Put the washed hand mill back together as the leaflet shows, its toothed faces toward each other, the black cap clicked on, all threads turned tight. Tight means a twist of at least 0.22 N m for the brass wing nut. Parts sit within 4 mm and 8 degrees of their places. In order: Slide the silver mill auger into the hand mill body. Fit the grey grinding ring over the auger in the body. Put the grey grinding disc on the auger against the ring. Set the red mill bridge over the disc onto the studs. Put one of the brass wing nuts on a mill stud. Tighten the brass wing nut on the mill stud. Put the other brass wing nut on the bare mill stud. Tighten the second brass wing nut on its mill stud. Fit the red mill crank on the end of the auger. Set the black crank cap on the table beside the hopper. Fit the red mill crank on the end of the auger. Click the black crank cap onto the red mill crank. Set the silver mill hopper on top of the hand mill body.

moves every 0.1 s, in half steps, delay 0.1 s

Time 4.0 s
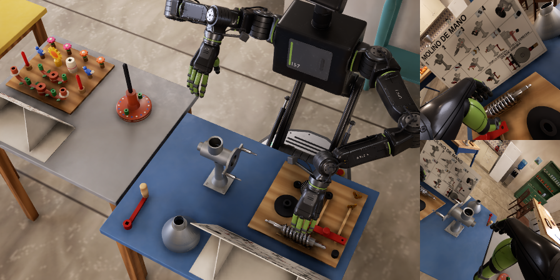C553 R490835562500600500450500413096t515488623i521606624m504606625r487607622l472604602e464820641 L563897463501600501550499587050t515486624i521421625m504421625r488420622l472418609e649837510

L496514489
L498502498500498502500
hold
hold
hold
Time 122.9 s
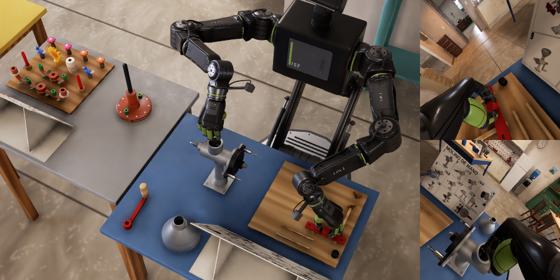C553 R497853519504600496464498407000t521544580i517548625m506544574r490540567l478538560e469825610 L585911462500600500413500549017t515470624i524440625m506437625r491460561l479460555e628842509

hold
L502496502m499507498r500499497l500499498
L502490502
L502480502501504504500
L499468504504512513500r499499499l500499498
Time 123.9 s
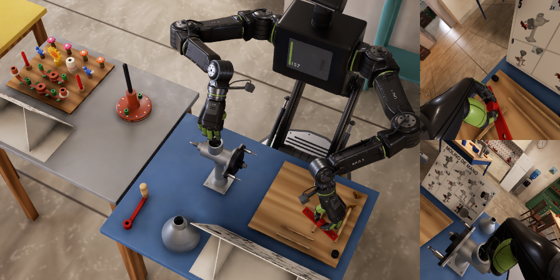C553 R497853519504600496464498407000t521544580i517548625m506544574r490540567l478538560e469825610 L579901466474596513434473570016t515470624i524440625m506438626r490458556l478458551e643836509

L441464544505544554500
L432464551502542555500
L427462554500540557500e543518512
L427464556495538560500
L425464556493534562500
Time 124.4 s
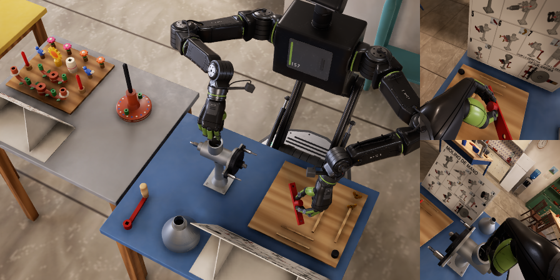C553 R497853519504600497464498407000t521544580i517548625m506544574r490540567l478538560e469825610 L561891479441573533486450586016t515470624i524440625m505438626r490457556l478458551e658840512

L427466556491530563500
L428468552488526565500
L432472549486522567500
L437474548486518567500e493554505
L442480542484514566500e481552503
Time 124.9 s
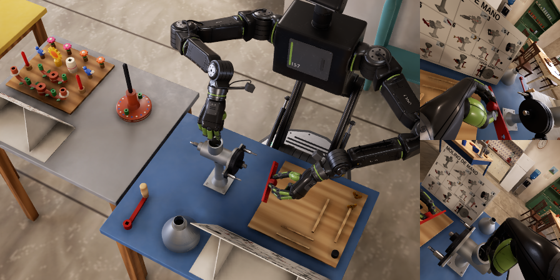C553 R497853519504600496464498407000t521544580i517548625m506544574r490540567l478538560e469825610 L540881494417531546538470588016t514470624i524440625m505438626r490457556l478458551e663854514

L447486533485508564500e468532496
L461494526488504555500e463526493
L474494522491504539500i498505498m501507496e470526497
L487496514494500523500e482524501
Le490512500
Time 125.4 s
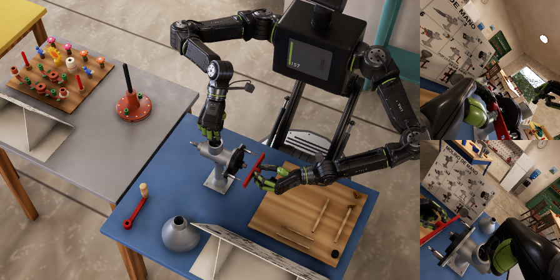C553 R497853519504600497464498407000t521544580i517548625m506544574r490540567l478538560e469825610 L530878500413502549549498587016t514470624i524440625m506438625r490457556l478458551e656860514

hold
L500496502
hold
hold
L497498504501502504500
L495500505505502509500
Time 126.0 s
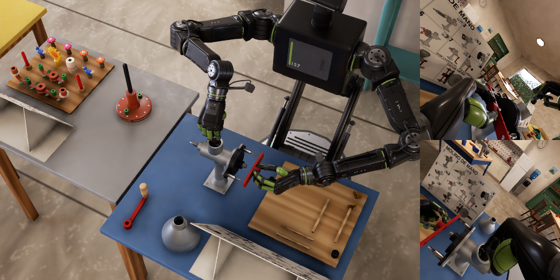C553 R497853519504600496464498407000t521544580i517548625m506544574r490540567l478538560e469825610 L530878500413500549549499587016t514470624i524440625m506437625r490457556l478458551e656862514

L493502507506500513500
L490504508505500515500
L488500508504502513500
L488498510503500507500
L490498508502500502500
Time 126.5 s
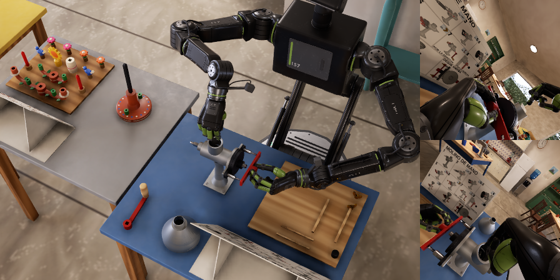C553 R497853519504600496464498407000t521544580i517548625m506544574r490540567l478538560e469825610 L527879502414488550550501587016t514470624i524440625m506437625r490457556l478458551e652865514

hold
L497496504t503487496m499507498
L500496502
hold
hold
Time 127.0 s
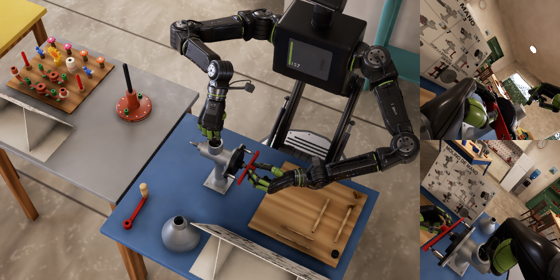C553 R497853519504600496464498407000t521544580i517548625m506544574r490540567l478538560e469825610 L526879503414488550550501587016t515470624i523440625m505438625r490457556l478458551e650866514

hold
hold
L502496502
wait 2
L499496504
L495496507
L490496510
L488496512
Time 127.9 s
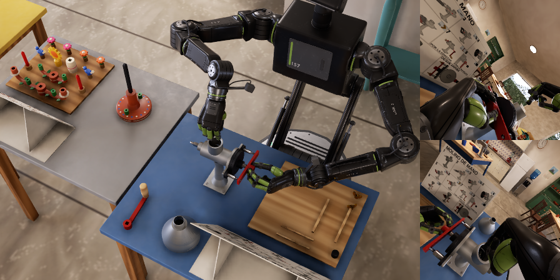C553 R497853519504600496464498407000t521544580i517548625m506544574r490540567l478538560e469825610 L525879504414488550550501587016t515470624i523440625m505438625r490457556l478458551e650867514

L486496512
L486496510
L491496506
L495496505
hold
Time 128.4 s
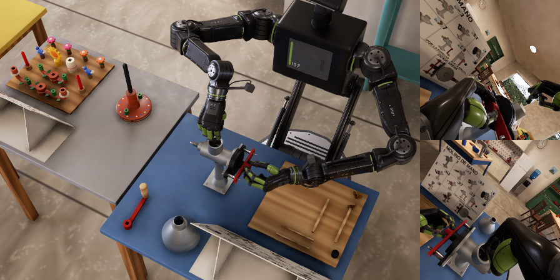C553 R497853519504600496464498407000t521544580i517548625m506544574r490540567l478538560e469825610 L523879505414488549550501587016t515470624i523441625m505438624r490457556l478458551e648868514

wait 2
Lt501493498i500502499m500503499
Lt500499500i500499500m500500501
Lt500502500i500498500m500498500
Lt500504500i500496500m500495500
Lt500507499i500490500m500491500r500501502l500501501
Lt501507500m501490501r500503503l500502505
Lt501507501m501490502r500501505l500501504
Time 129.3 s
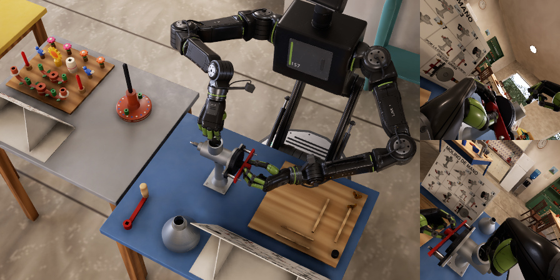C553 R497853519504600496464498407000t521544580i517548625m506544574r490540567l478538560e469825610 L522879505414487549550501587024t514474624i524436625m505435624r490457556l478458551e648869514

L499500506m501491502r500501503l501502504
Lm501492502r500500502l501501504
Lm501494502r500500502l501501504
Lt500499500m501498502r500501505l500500503
Lt500493499i500501500m500500501
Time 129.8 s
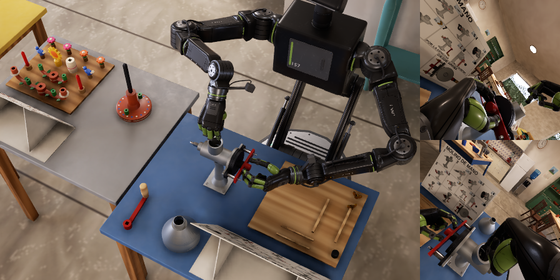C553 R497853519504600496464498407000t521544580i517548625m506544574r490540567l478538560e469825610 L523879505414487549550501587038t515481625i524429625m506427624r490459561l479461558e648869514

Lt501488498i500503500m500502500r499500500l500499498
Lt501488498i500504500m499503500r500500497l501500497
L499498506t500503500i500498500m500501501r500500501l500500501
L503500505t499507501m500501501r500500502l500500502
L513502498498500500500t499507501m500500501r500500502l500500502
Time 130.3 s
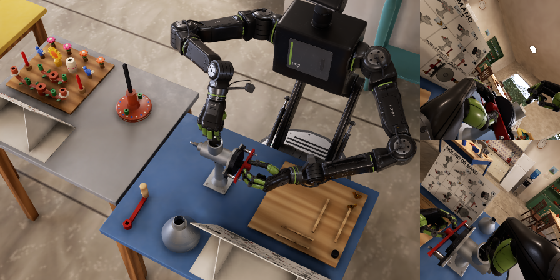C553 R497853519504600497464498407000t521544580i517548625m506544574r490540567l478538560e469825610 L523879505414487549549501587027t516472623i524432625m506429624r490460563l479461557e648869514

L526502490494500501500t500503501r500500501
L538502482480500498500
L544502479464500498500t500499500
L548502480448500497500
L551502485436502495500
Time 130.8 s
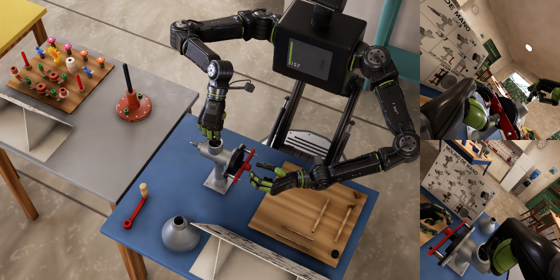C553 R497853519504600496464498407000t521544580i517548625m506544574r490540567l478538560e469825610 L530880501414495550549513586035t515478625i524429625m506429625r490460566l478461559e653865514

L557504488430506496500
L563508489430510496500
L571512488430514494500e530456501
L577514489432520494500e530452503
L581514488432524492500
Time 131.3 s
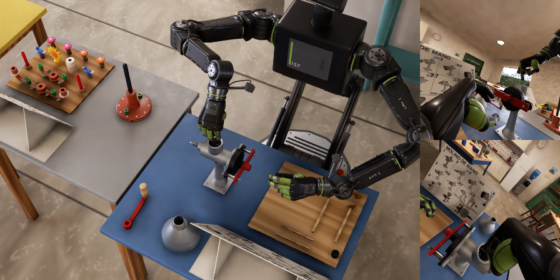C553 R497853519504600496464498407000t521544580i517548625m506544574r490540567l478538560e469825610 L546884497418531548556558559034t515478625i524429625m506429625r490460566l478461559e662855514

L585516489434528492500
L589518489437532491500
L591520490439536489500
L591518490439540487500
L589518491442542486500
